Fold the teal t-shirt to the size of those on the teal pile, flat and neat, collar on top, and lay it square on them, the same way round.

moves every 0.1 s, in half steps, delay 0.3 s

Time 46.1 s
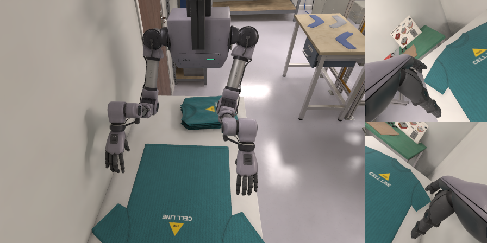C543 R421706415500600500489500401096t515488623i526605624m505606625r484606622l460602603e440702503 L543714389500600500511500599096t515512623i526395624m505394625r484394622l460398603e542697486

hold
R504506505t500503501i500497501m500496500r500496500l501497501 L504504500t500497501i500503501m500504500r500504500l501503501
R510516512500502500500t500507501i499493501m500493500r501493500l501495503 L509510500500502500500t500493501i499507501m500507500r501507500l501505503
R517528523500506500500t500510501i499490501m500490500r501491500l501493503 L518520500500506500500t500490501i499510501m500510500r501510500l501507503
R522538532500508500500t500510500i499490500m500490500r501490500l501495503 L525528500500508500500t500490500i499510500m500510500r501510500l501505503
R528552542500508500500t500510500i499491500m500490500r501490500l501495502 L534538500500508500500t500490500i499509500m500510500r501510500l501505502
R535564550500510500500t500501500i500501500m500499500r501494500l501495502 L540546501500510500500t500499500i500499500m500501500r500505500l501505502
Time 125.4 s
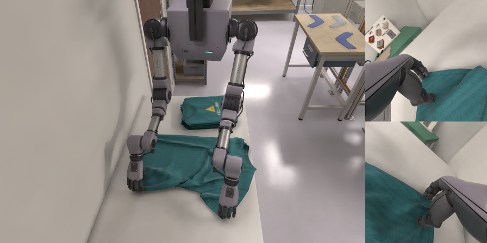C543 R430763422500600500494500400054t515512624i524581625m505581625r486582622l465582610e457697519 L529764385500600500531500595048t515485624i523422625m505422625r486421621l465421610e547690484

R500506500 L500508500
R500508500
R499508502 Lm500499500
Li500498500
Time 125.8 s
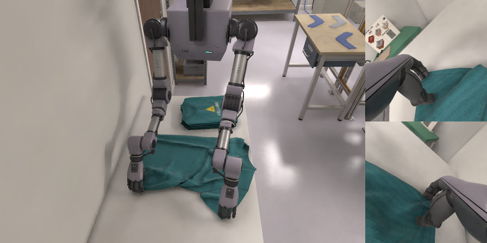C543 R430764421500600500494500400054t515512624i524581625m505581625r486582622l465582610e457697519 L529765385500600500531500595048t515485624i523422625m505422625r486421621l465421610e547690483

Rt500502500
Lt500499500
R501506503t500502500 Lm500498501
Ri500499500m500499500r500499500 Lt500498500i500500501m500500501r500501500l500499500
Rt500505500i500497500m500497500r500496500l501497500 Lt500496500i500501500r500504500l500502500
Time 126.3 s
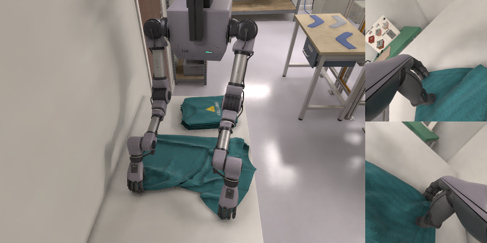C543 R429765421500600501494501400055t515511624i524581625m505581625r486582622l465582610e457697518 L529765385500600499531500595048t515485624i523422625m505422625r486421621l465421610e547690483

Rt501515499i499493500m500496500r501494500l501494500 Lt501481497i499509499m500505499r501506500l501506500
Rt502533493i499484497m500492498l501494500 L502508505t503467491i499517497m500509498l501507500
Rt504546484i498476494m500487497r500495500l501495500 Lt504464487i498520495m500512497r500505500l501506500
R501504503t503534486i498480494m500487497r501493500l501493500 Lt502476490i499516496m500511498r501506500l501507500
Rt501511497i499490498m500490499r501491500l502491500 L501506503t500495500i499506499r501508500l502508500
R500502500t500499502i499493499m500495500r501491500l502491500 Lt499505504i500504500m500503501r501507500l502507499
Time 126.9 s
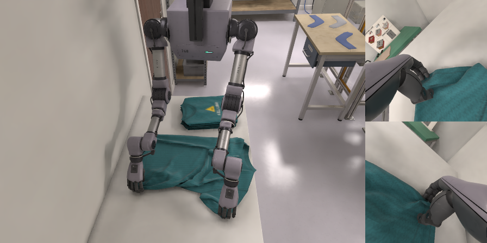C543 R429765421500600501494501400034t516525623i523572625m505576625r487576622l466577610e457697518 L529765385500600499531501595023t516467621i522431624m505427624r487427622l466426610e547690483

R500506500t499493504i500496500m500498501r501493500l501493500 L501508503t499508505i500502501r501506500l501506499
R499508502t499491505i500497501m500498501r501494500l501495500 L501508503t499510504i500500501m500500501r500505500l501504500
R500508504t499491504i500500501r500495500l501496500 Lt500508503m500500501r500504500l501503500
Rt499493503m500500501 Lt500506503i500497502m500499502l501503500
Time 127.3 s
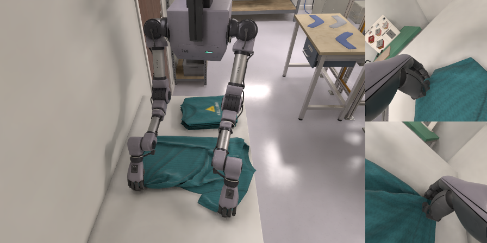C543 R430765421500600500494500400002t517546617i522562623m505565623r487567622l468567610e457697518 L529765385500600499531500595000t517453618i522440623m505437623r488435622l468435610e547690483

Rm500500501r500497500l500498500 Lt500504502l500502500
Rt499492503i500503501m500501501r500501500l500501500 Lt499505501i500495501m500497501r500499500l500499500
Rt499487503i501507501m500505501r499507500l499506500 Lt499509501i501492501m500495501r499494500l499494500
R501508507t499484503i501510501m500508501r499510500l499507500 Lt499511501i501490501m500493501r499490500l498492500
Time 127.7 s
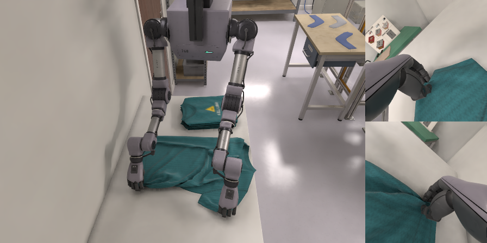C543 R429765421500600500494500400006t516540621i522560624m505563624r488560622l469561610e457697518 L529765384500600499531501595008t516463623i521442624m505439624r488441622l469440609e547690482

Rt499484503i501509501m500508501r499510500l498507500 L501508507t500510502i501491502m500493502l498492500
Rt499485502m500505500l499507500 Lt500509502i501492502m500494502
Rt499486502m500502500 Lt500507501i501493502m500495501
R502510510t500487502 L502508510t500506500
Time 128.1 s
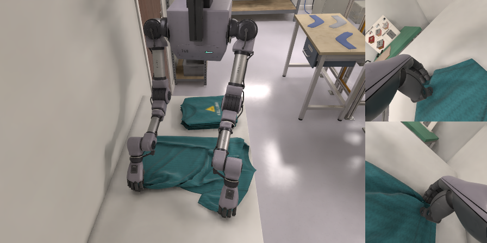C543 R429765420500600500494500400021t515532623i522568625m505569625r487567622l468567610e457697518 L529765384500600499531501595020t515470623i522436624m505434624r487433622l468434609e547690482

R502508510t500494502i500499500m500499500r500498500l500499499 Lt500501500i500498500m500499500r500501500l500501500
Rt500499500r500496500l501496499 Lt500495500i500501500m500501500r500505500l501504500
R502510508500500500500t501512498i500494499m500497499r500494500l501495500 Lt501482496i499509498m500505499r501506500l501505500
Rt500502500i500498500m500498500r500499500l500499500 Lt503469489i499516495m500509497l501504500
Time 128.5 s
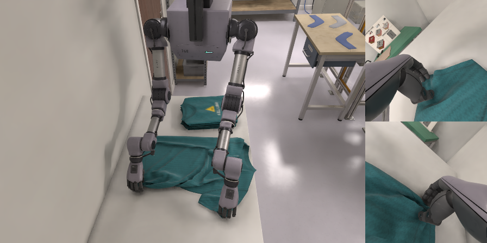C543 R429765420500600500494500400034t515523624i523571625m505572625r487572622l467572610e456697518 L529765384500600499531501595032t515477624i522431625m505430625r487431622l467430609e547690483

Rt500507499i500496500m500498500r500498500l500498500 Lt504467485i499518494m500510497l501503500
R503506504t500497501i500501501m500500501r500501500l500501500 L501506503t502484493i499509497r500502500l501503500
Ri500501500m500499500r500501500 Lt501497500i500505500m500501501r500503500l501503500
Ri500501500 L501506503t501502502i500503500m500499501r500503500l501503500
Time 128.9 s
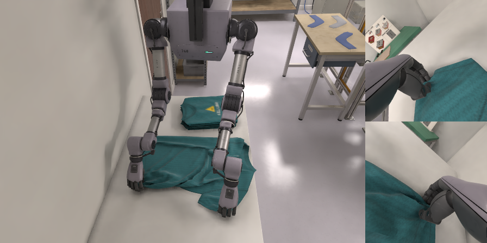C543 R429765421500600500494500400025t515528624i522568625m505569625r487567622l468568609e457697518 L529765385500600499531500595000t516455618i522442622m505437623r488437622l468435609e547690483

Rt500498501i500498500m500498500r500498500l500499500 Lt500504502i500502500m500499501r500503500
Ri500499500m500499500r500497500l501497500 Lt500505503i500500501m500499501r500501500
Rt501507499i500495499m500498499r501494500l501494500 Lt500509503i500497501m500498501r500498500l500498500
Rt500499500i500499500m500499500r500499500l500499500 Lt500512504i500495502m500497502r500496500l499496500
Rt500502500i500499500m500499500r500499500l500499500 Lt500511503i501494502
